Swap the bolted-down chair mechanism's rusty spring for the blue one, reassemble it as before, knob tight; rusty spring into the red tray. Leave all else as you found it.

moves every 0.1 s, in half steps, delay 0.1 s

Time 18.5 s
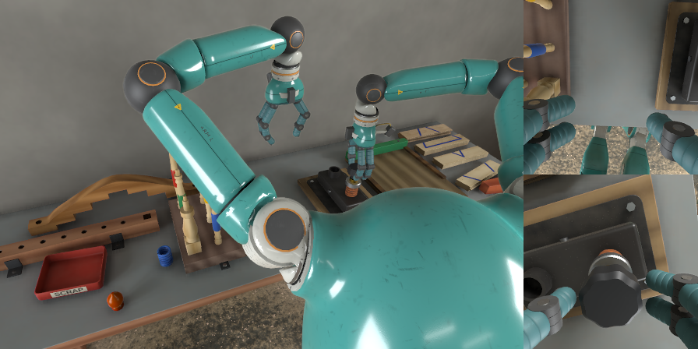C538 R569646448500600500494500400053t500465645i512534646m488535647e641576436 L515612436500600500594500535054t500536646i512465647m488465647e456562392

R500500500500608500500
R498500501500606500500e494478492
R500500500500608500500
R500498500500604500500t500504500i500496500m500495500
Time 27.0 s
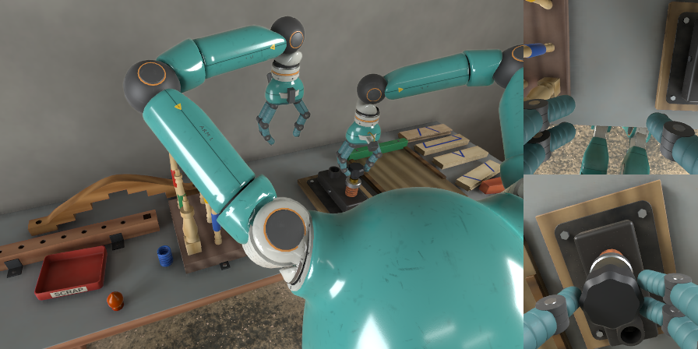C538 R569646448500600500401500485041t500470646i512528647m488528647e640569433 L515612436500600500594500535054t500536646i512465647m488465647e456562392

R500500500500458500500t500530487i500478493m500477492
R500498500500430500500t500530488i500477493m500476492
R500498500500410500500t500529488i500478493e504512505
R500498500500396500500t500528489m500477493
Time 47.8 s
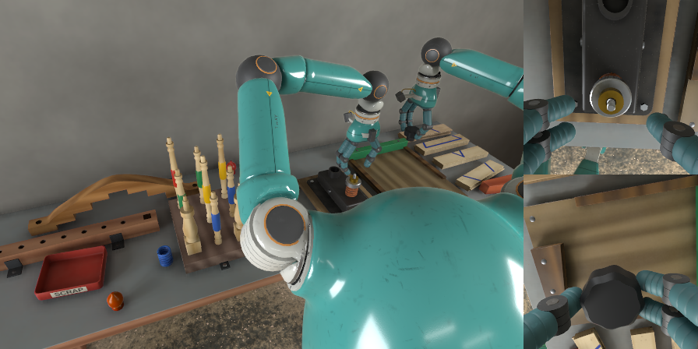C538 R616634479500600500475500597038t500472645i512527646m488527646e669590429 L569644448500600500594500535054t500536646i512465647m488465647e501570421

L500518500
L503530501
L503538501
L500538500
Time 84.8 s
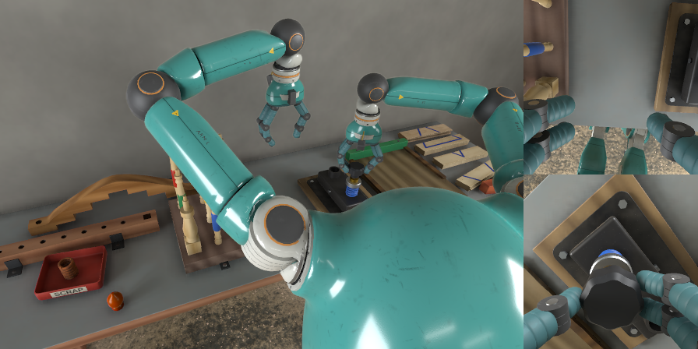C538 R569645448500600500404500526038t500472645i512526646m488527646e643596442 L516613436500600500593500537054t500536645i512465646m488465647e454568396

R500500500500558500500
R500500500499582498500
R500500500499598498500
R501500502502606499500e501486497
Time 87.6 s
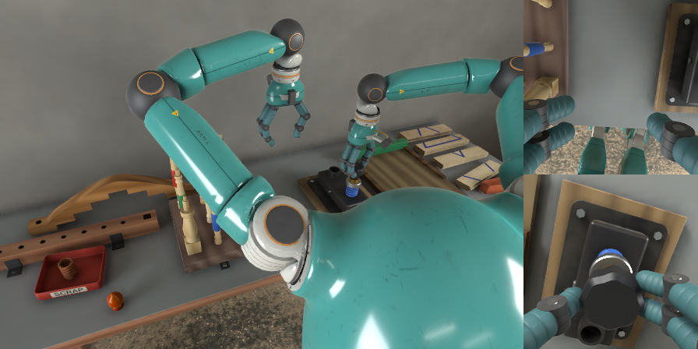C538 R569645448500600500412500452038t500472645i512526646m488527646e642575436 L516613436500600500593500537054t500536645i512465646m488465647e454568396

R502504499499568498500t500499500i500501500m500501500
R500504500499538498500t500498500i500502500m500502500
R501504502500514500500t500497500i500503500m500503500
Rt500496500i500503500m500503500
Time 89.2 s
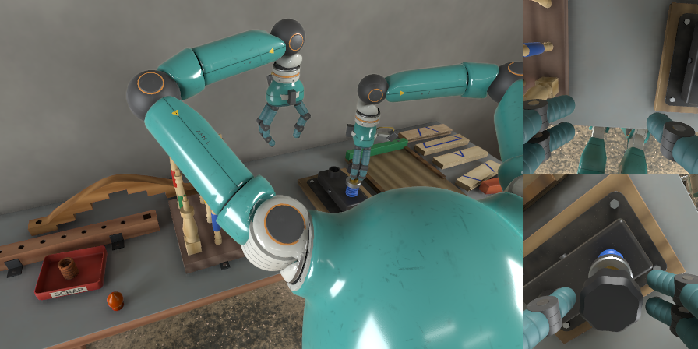C538 R569646448500600500492500400053t500465645i512535646m488534646e643579437 L516613436500600500593500537054t500536645i512465646m488465647e454568396

R500500500500392500500
R500500500498392501500
R500500500500392500500e502514504
R500500500500392500500
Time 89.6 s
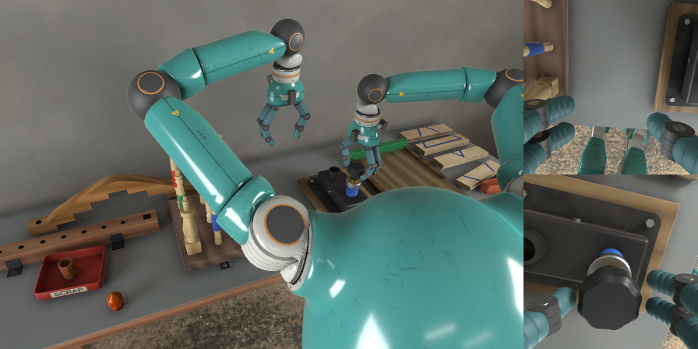C538 R569646448500600500568500426053t500465645i512535646m488534646e643584439 L516613436500600500593500537054t500536645i512465646m488465647e454568396

R500500500500392500500
R500500500500392500500e503512503
R500500500500392500500
R500498500500392500500
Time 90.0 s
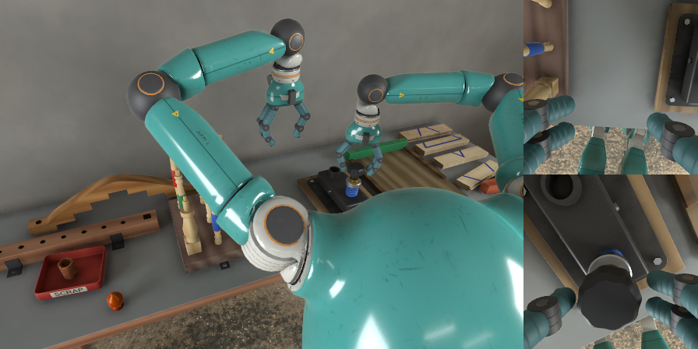C538 R569646448500600500599500510053t500465645i512535646m488534646e644587440 L516613436500600500593500537054t500536645i512465646m488465647e454569396

R500500500498392501500e502514504
R500500500498392501500
R500500500500392500500
R500502500500390500500e499512503
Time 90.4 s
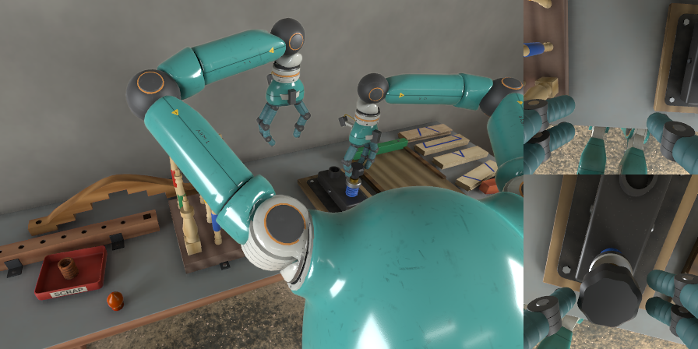C538 R569646448500600500568500573053t500465645i512535646m488534646e644590440 L516613436500600500593500537054t500536645i512465646m488465647e454568395

R500500500500392500500
R500500500500392500500
R499500498500392500500
R499500498498392501500e501510502
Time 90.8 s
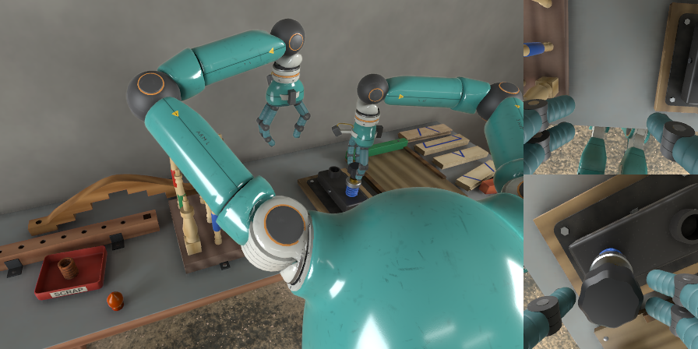C538 R569646448500600500482500598053t500465645i512535646m488534646e643594441 L516613436500600500593500537054t500536645i512465646m488465647e454568396

R500500500498392501500
R498500501500390500500
R500500500500394500500t500504500i500496500m500496500e494508502
R500500500500410500500i500490500m500495500
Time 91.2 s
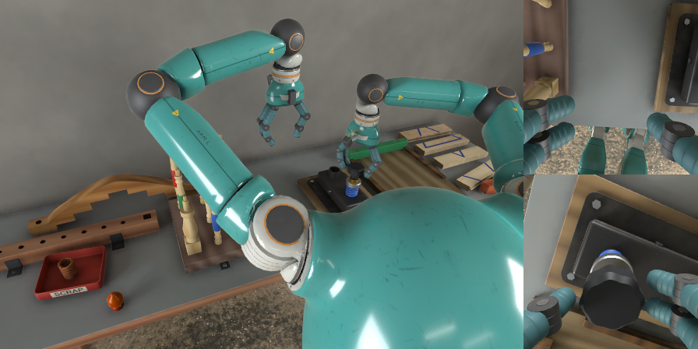C538 R569646448500600500421500562053t500465645i512535646m488534646e643596442 L516613436500600500593500537054t500536645i512465646m488465647e454568396

R500500500500432500500t500505500
R500500500500460500500t500504500i500496500m500495500
Rt500504500i500501500m500495500
Rt500499500m500495500
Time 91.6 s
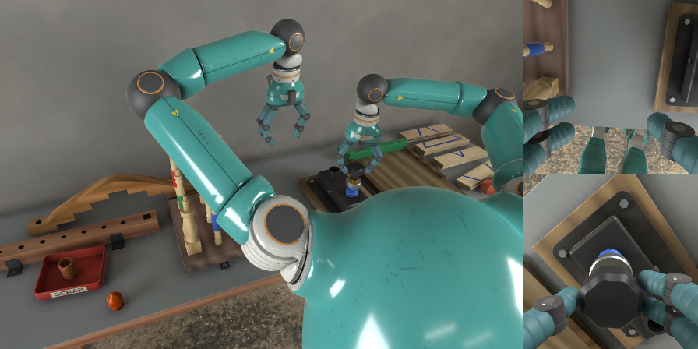C538 R569646448500600500403500524042t500469645i512528646m488529646e643597442 L516613436500600500593500537054t500536645i512465646m488465647e454568396

R500500500500500500500t500512497i500490498m500492498
Rt500524492i500480495m500482495
R500500500500504500500t500534486i500473491m500475491
R500500500500528500500i500475491
R500500500500556500500m500475491
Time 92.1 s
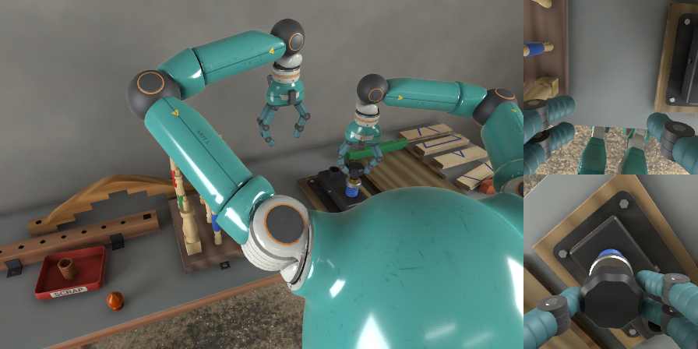C538 R569646448500600500405500532038t500472645i512526646m488527646e643597442 L516613436500600500593500537054t500536645i512465646m488465647e454568396

R500500500500582500500t500530487i500476492m500476492e499488498
R500500500500598500500t500529488m500477492
R500500500500608500500t500528489i500477493m500477493
R501500502500610500500m500478493e503484497
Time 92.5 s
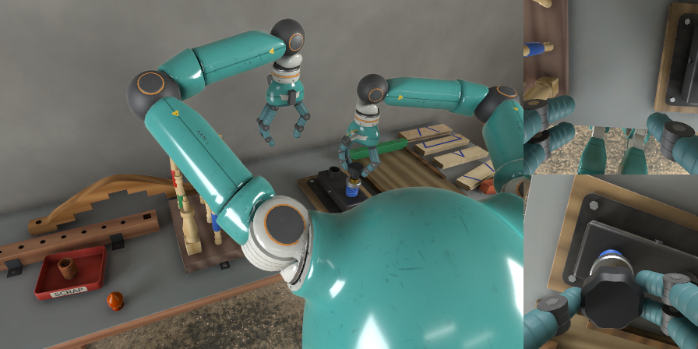C538 R569646448500600500449500586038t500472645i512526646m488527646e643595442 L516613436500600500593500537054t500536645i512465646m488465647e454568396

R501500502500608500500i500478493
R501500502499608498500
R501500502499610498500
R501500502502610499500e498484496
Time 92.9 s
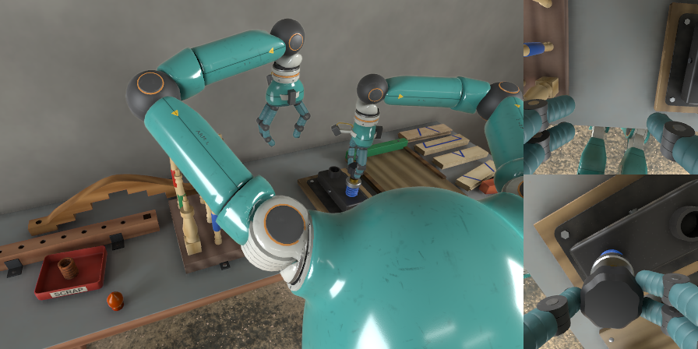C538 R568646448500600500528500596038t500472645i512526646m488527646e643592441 L516613436500600500593500537054t500536645i512465646m488465647e454568396

R501500502502610499500
R501500502500608500500t500527490
R503500501500610500500m500479493e500484496
R503500501500610500500
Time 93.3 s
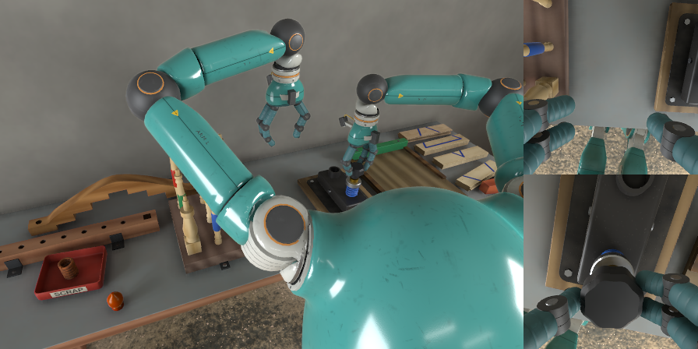C538 R568646448500600500590500544038t500472645i512526646m488527646e643589440 L516613436500600500593500537054t500536645i512465646m488465647e454568396

R503500501500608500500
R503500501500608500500
R502500499499608498500e498478494
R502500499499610498500
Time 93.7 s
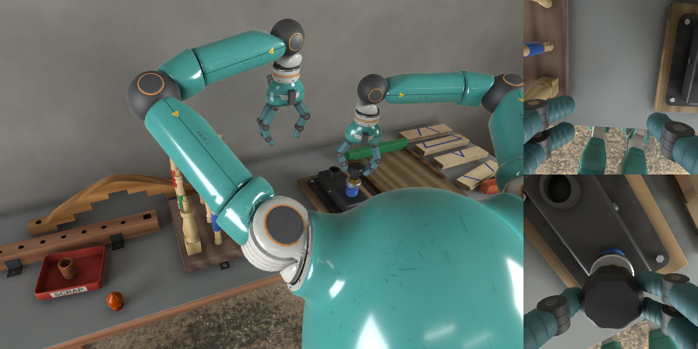C538 R568646449499600500597501474038t500472645i512526646m488527646e644587440 L516613436500600500593500537054t500536645i512465646m488465647e454568396

R502500499500610500500
R502500499500608500500
R502500499499608498500
R501500497499608498500e500480494
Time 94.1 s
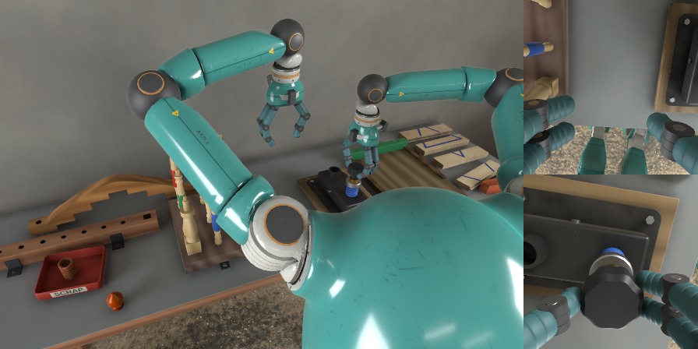C538 R569646449500600500546500411038t500472645i512526646m488527646e643583439 L516613436500600500593500537054t500536645i512465646m488465647e454568396

R501500497500608500500
R501500497500610500500
R501500497499608498500
R499500498499608498500e497478493
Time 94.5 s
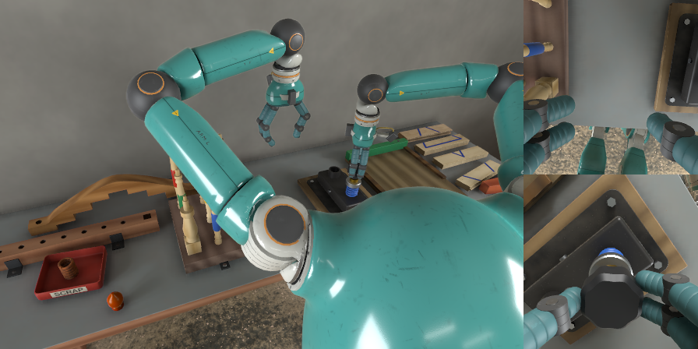C538 R569646449500600500456500410038t500472645i512526646m488527646e643579437 L516613436500600500593500537054t500536645i512465646m488465647e454568396

R499500498500610500500
R499500498500606500500t500521493i500484495m500484495
R499500498500590500500t500507498i500494499m500494499
R499500498500568500500t500499500i500501500m500501500
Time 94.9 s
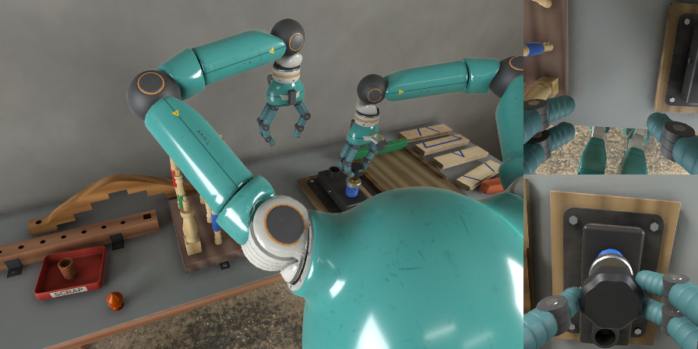C538 R569646448500600500408500460038t500472645i512526646m488527646e642575436 L516613436500600500593500537054t500536645i512465646m488465647e454568396

R499500498500538500500t500498500i500502500m500502500
R500500500500514500500t500497500i500503500m500503500
Rt500497500i500504500m500504500
Rt500495500i500506500m500505500
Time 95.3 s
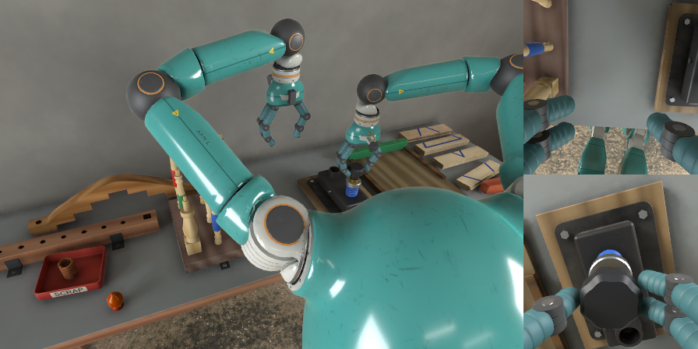C538 R569646448500600500401500483044t500468645i512529646m488530646e641574436 L516613436500600500593500537054t500536645i512465646m488465647e454568396

hold
R500500500500494500500t500498500
R500500500500472500500
R500500500500446500500e501504502
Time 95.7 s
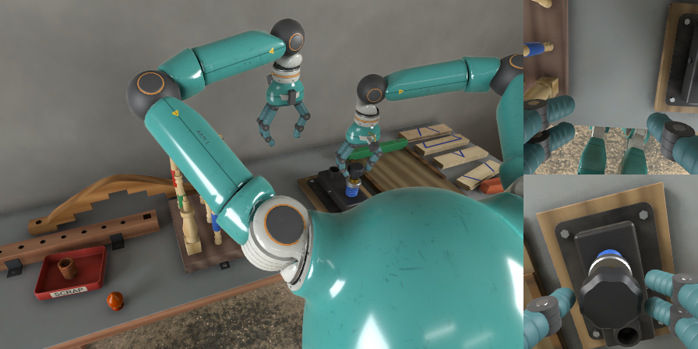C538 R569646448500600500402500479052t500464645i512534646m488534646e642574436 L516613436500600500593500537054t500536645i512465646m488465647e454568396

R500500500500418500500
R500500500500400500500
R500502500500394500500
R501500502500392500500e502516506
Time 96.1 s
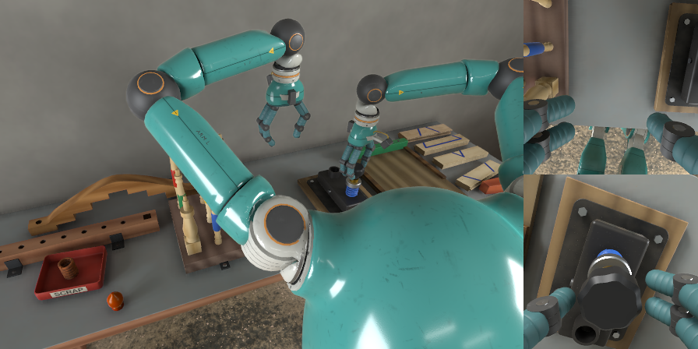C538 R569646448500600500443500418053t500464645i512534646m488534646e642578437 L516613436500600500593500537054t500536645i512465646m488465647e454568396

R500500500500390500500
R500500500500390500500
R500500500500392500500
R500500500498392501500e502512504
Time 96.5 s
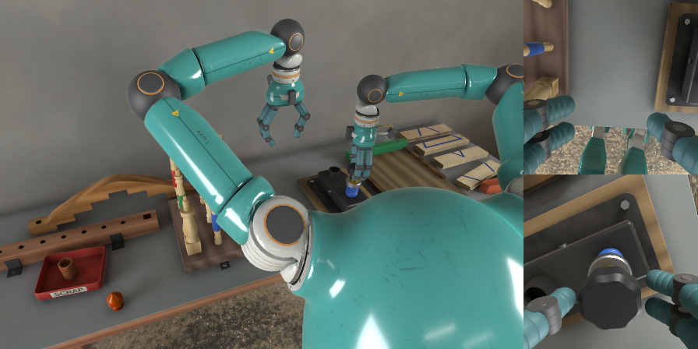C538 R569646448500600500512500401053t500464645i512534646m488534646e643581438 L516613436500600500593500537054t500536645i512465646m488465647e454568396

R500500500498390501500
R500500500500390500500
R500500500500392500500
R500500500500392500500e503512503
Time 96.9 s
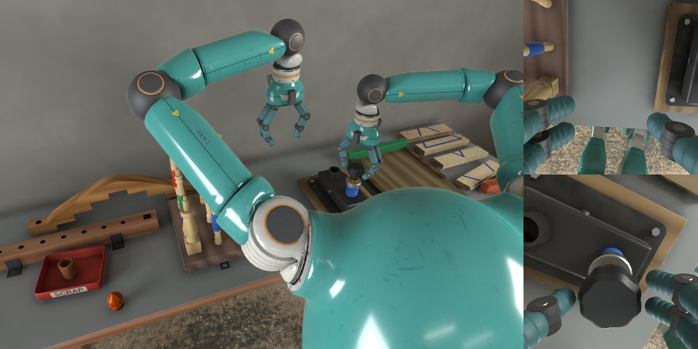C538 R569646448500600500582500442053t500464645i512534646m488534646e643584439 L516613436500600500593500537054t500536645i512465646m488465647e454568396

R500500500500392500500
R500500500500390500500
R501500502500392500500
R501500502498392501500e501508502
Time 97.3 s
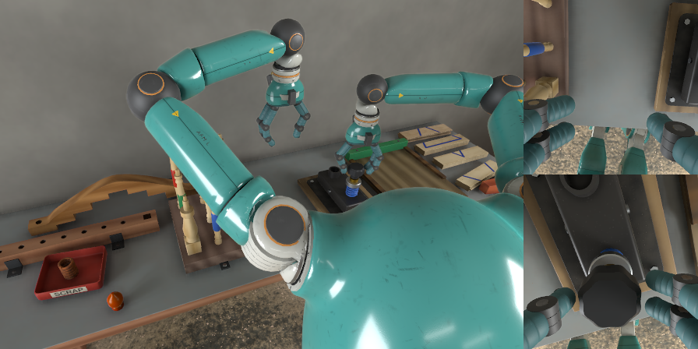C538 R569646448500600500598500521053t500464645i512534646m488534646e643588440 L516613436500600500593500537054t500536645i512465646m488465647e454568396

R500500500498392501500
R498500501500392500500
R500502500500392500500
R500500500498392501500
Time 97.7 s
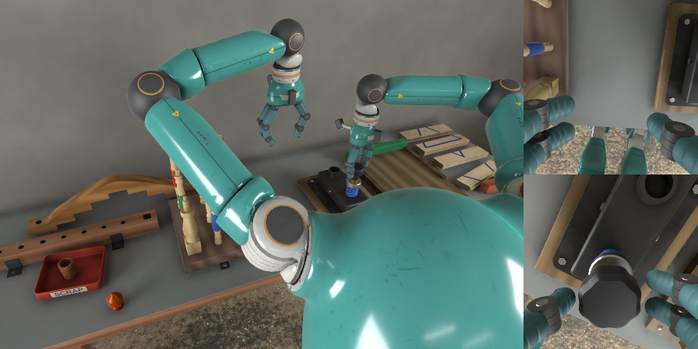C538 R569646449500600500551500586053t500464645i512534646m488534646e643591441 L516613436500600500593500537054t500536645i512465646m488465647e454568396

R500500500498392501500e501508502
R500500500501390502500
R500500500500390500500
R500502500500392500500
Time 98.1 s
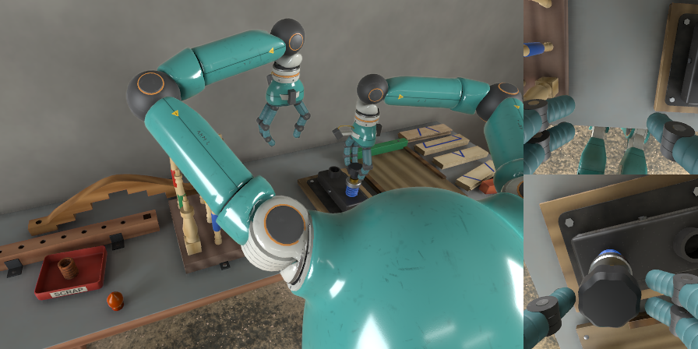C538 R569646448500600500461500592053t500464645i512534646m488534646e643594442 L516613436500600500593500537054t500536645i512465646m488465647e454568396

R498500501500392500500e501510502
R500500500500394500500t500504500i500496500m500496500
R500500500500410500500t500509500m500495500
R500502500500430500500t500504500i500495500
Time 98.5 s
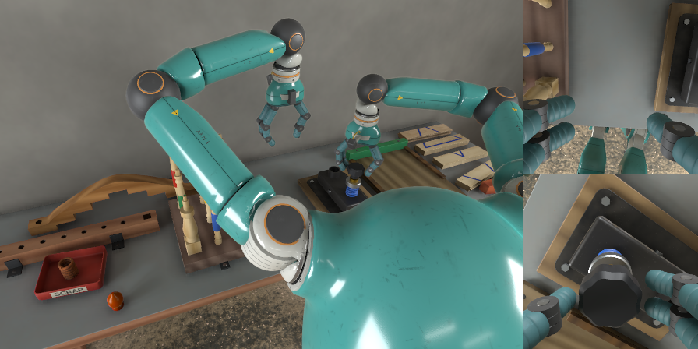C538 R569646449500600500408500540047t500468645i512532646m488532646e643597442 L516613436500600500593500537054t500536645i512465646m488465647e454568396

R500500500500462500500t500504500i500496500m500495500
R500500500500488500500t500499500i500496500m500495500
Ri500496500
Rt500506499m500496499
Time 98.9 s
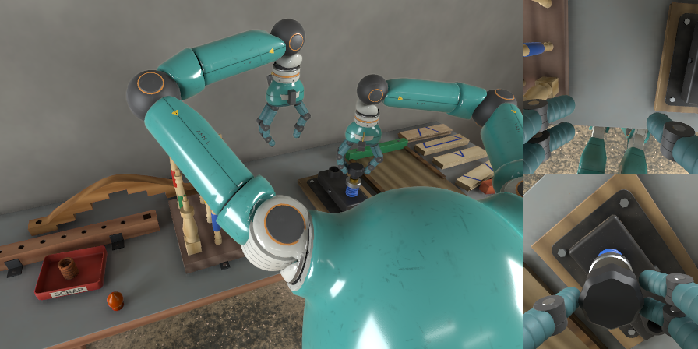C538 R569646449500600500403500523043t500468645i512528646m488528647e643598442 L516613436500600500593500537054t500536645i512465646m488465647e454568396

R500500500500504500500t500520495i500487497m500487497
R500500500500528500500t500532488i500479493m500478493
R500500500500556500500t500534485i500475491m500475491e499488498
R500500500500582500500t500533486m500475491
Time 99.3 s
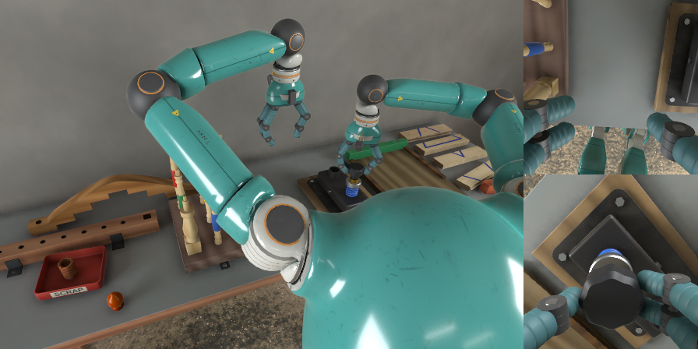C538 R569646448500600500410500544038t500472645i512527646m488526646e643596442 L516613436500600500593500537054t500536645i512465646m488465647e454568396

R500498500500598500500t500531487i500476492m500476492
R500498500500606500500t500529489i500477493m500477493
R500498500500610500500i500478493m500478493e503482497
R500498500500608500500t500528489
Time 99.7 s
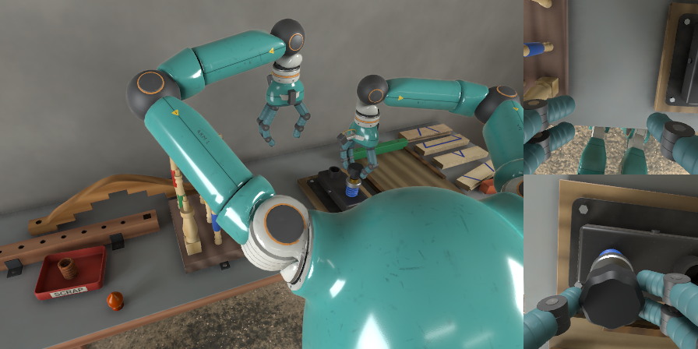C538 R569646448500600500467500594038t500472645i512527646m488526646e644594441 L516613436500600500593500537054t500536645i512465646m488465647e454568396

R501498502500608500500i500479493m500479493
R501500502500610500500t500527490i500479494
R500500500500610500500e498486496
R500498500500608500500
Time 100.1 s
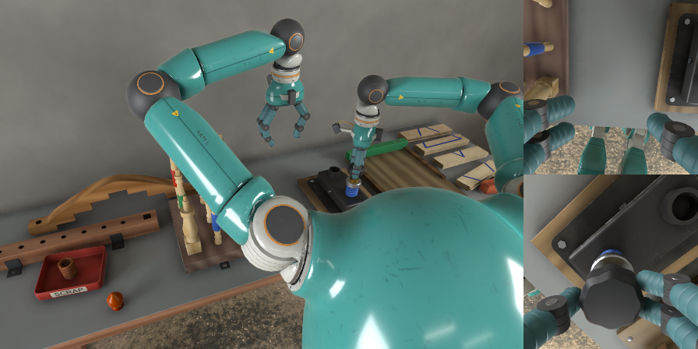C538 R569646448499600500548500588038t500472645i512527646m488526646e644591441 L516613436500600500593500537054t500536645i512465646m488465647e454568396

R501500502499608498500
R501500502499610498500e498482496
R502500499500610500500
R502500499502608499500
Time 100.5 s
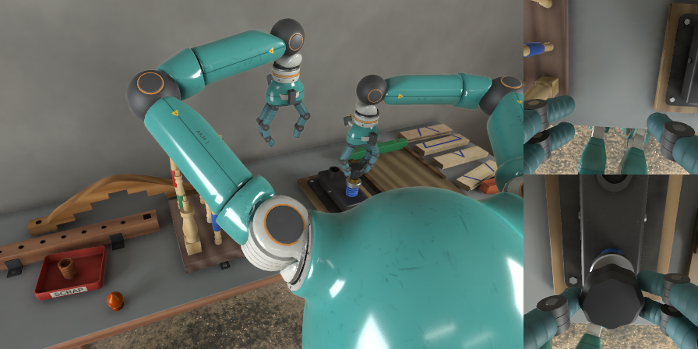C538 R568646448500600500597500525038t500472645i512527646m488526646e644588440 L516613436500600500593500537054t500536645i512465646m488465647e454568395

R502500499500608500500
R502500499500610500500t500526490i500480494m500480494e502484495
R502500499499610498500
R502500499499610498500
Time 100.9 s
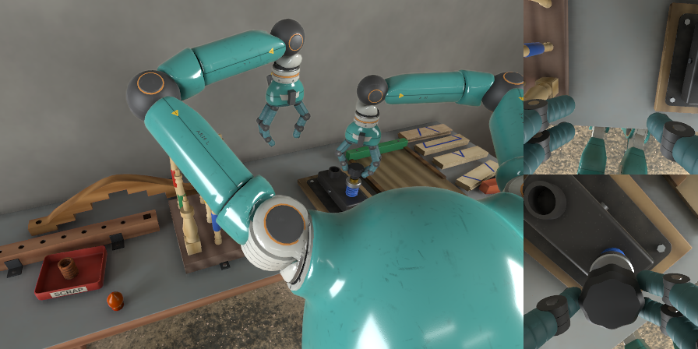C538 R568646448500600500589501454038t500472645i512527646m488526646e643586440 L516613436500600500593500537054t500536645i512465646m488465647e454568396

R502500499500608500500e500480494
R502500499500608500500
R501500497499608498500
R499500498499608498500
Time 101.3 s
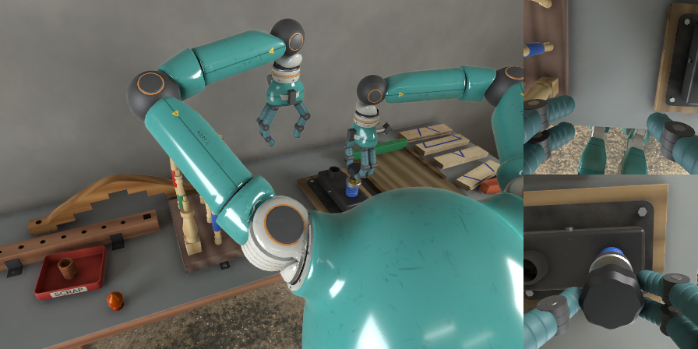C538 R568646449500600500526500403038t500472645i512527646m488526646e643582438 L516613436500600500593500537054t500536645i512465646m488465647e454568396

R499500498500608500500
R501500497500608500500e497478493
R499500498500610500500
R499500498500610500500
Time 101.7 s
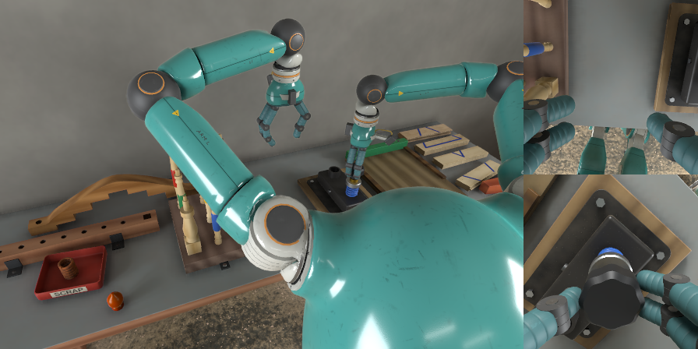C538 R569646449500600500438500422038t500472645i512527646m488526646e642578437 L516613436500600500593500537054t500536645i512465646m488465647e454568396

R499500498500604500500t500520494i500485496m500485496
R499500498500590500500t500507498i500495499m500495499
R499500498500570500500t500499500i500501500m500501500e495482493
R500500500500540500500t500498500i500502500m500502500
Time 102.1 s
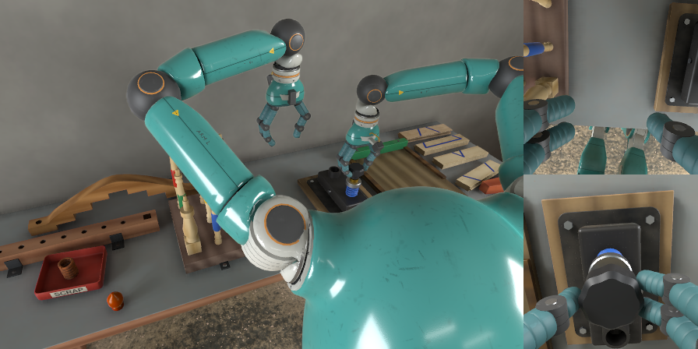C538 R569646449500600500403500477040t500470645i512527646m488527646e642574436 L516613436500600500593500537054t500536645i512465646m488465647e454568396

Rt500498500i500504500m500503500
R500500500500502500500t500497500i500504500m500504500
Rt500495500i500506500m500506500
Ri500504500
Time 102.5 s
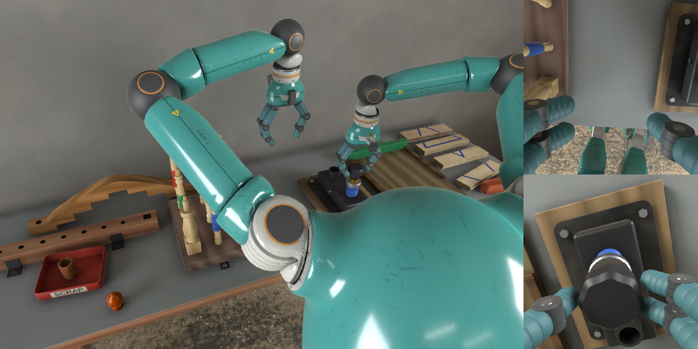C538 R569646449500600500401500483048t500466645i512532646m488531647e641574436 L516613436500600500593500537054t500536645i512465646m488465647e454568396

Rt500498500
R500500500500496500500
R500500500500472500500
R500500500500444500500
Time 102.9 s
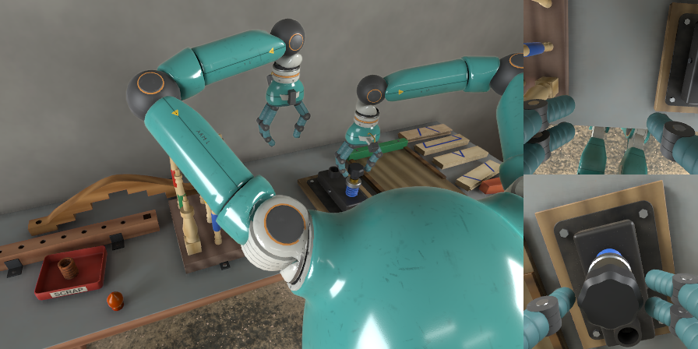C538 R568646448500600500403500474053t500464645i512534646m488534646e641574436 L516613436500600500593500537054t500536645i512465646m488465647e454568396

R500500500500418500500
R500500500500402500500
R501500502500394500500
R500500500500390500500e502516506
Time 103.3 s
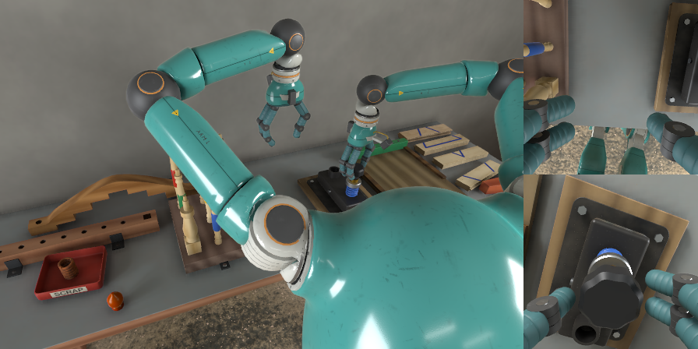C538 R569646449500600500443500418053t500464645i512534646m488534646e642579437 L516613436500600500593500537054t500536645i512465646m488465647e454568396

R500500500500390500500
R500500500500390500500
R500502500500392500500
R500500500500392500500e500514504
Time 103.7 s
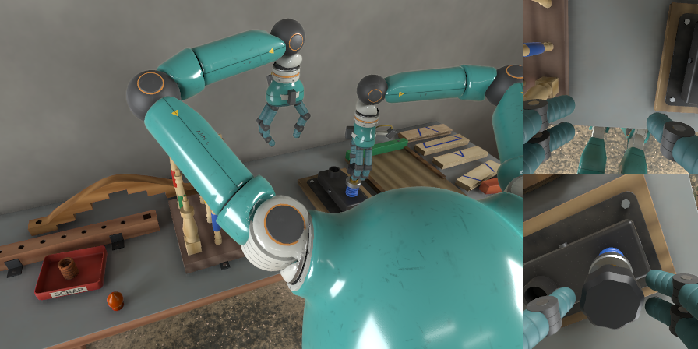C538 R569646449500600500512500401053t500464645i512534646m488534646e643581438 L516613436500600500593500537054t500536645i512465646m488465647e454568396

R500500500500392500500
R500500500500392500500
R500500500500392500500e503512503
R500500500500390500500
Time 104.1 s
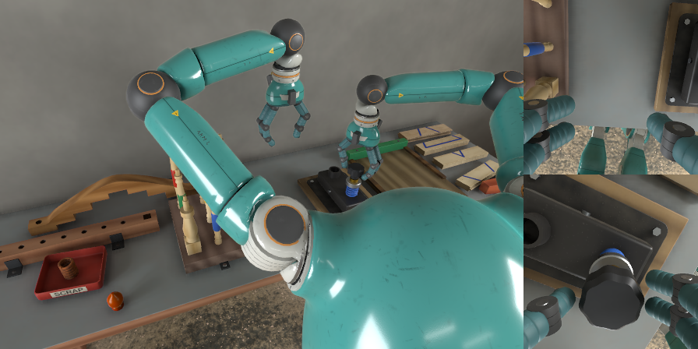C538 R569646449500600500587500450053t500464645i512534646m488534646e643586439 L516613436500600500593500537054t500536645i512465646m488465647e454568396

R500500500500392500500
R500500500500390500500e503512503
R500500500500390500500
R500500500498390501500
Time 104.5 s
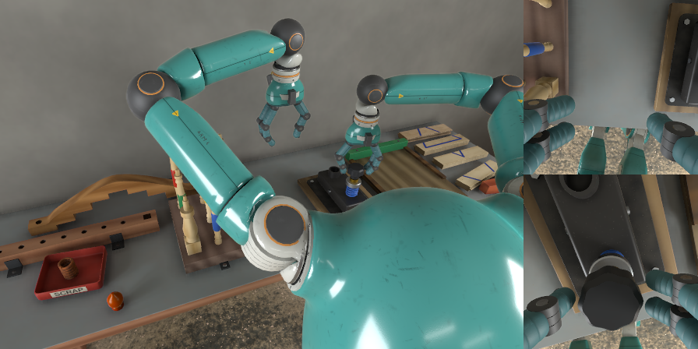C538 R569646449500600500598500520053t500464645i512534646m488534646e643588440 L516613436500600500593500537054t500536645i512465646m488465647e454568396

R500502500498392501500
R500500500500392500500e499510503
R500500500500392500500
R500500500500392500500
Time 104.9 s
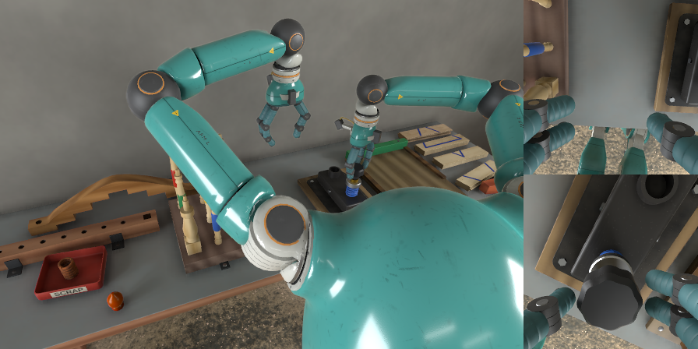C538 R569646449500600500542500591053t500464645i512534646m488534646e643592441 L516613436500600500593500537054t500536645i512465646m488465647e454568396

R500502500500392500500e499510503
R500500500500390500500
R500500500500390500500
R500500500498392501500
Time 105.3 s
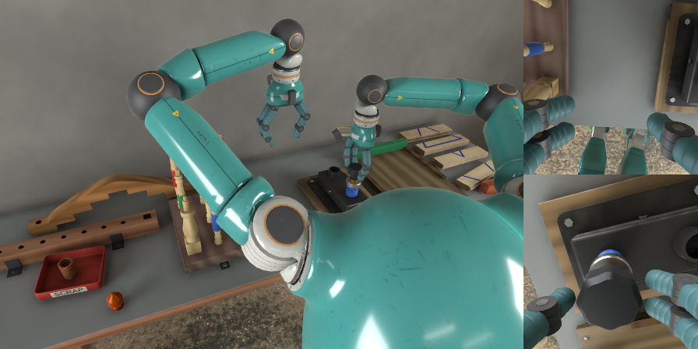C538 R569646449500600500472500596053t500464645i512534646m488534646e643594441 L516613436500600500593500537054t500536645i512465646m488465647e454568396

R500500500498392501500e501510502
R500500500500394500500t500504500i500496500m500496500
R500498500500410500500t500510500i500495500m500495500
R500500500500430500500t500505500
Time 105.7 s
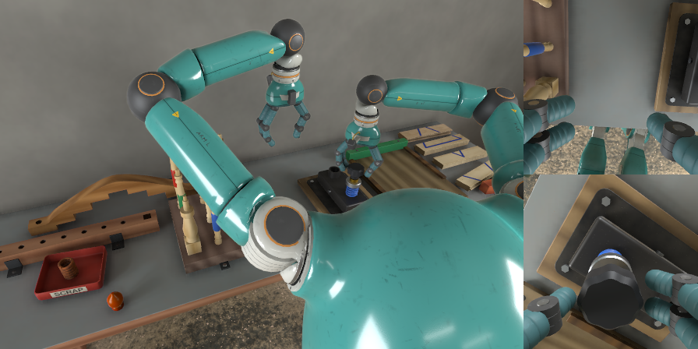C538 R569646449500600500408500540047t500468645i512532646m488532647e643597442 L516613436500600500593500537054t500536645i512465646m488465647e454569396

R500502500500462500500t500505500i500495500m500495500
R498500501500486500500t500498500i500495500m500495500
Rt500501500i500499500m500499500
Rt500514496i500492498m500492498
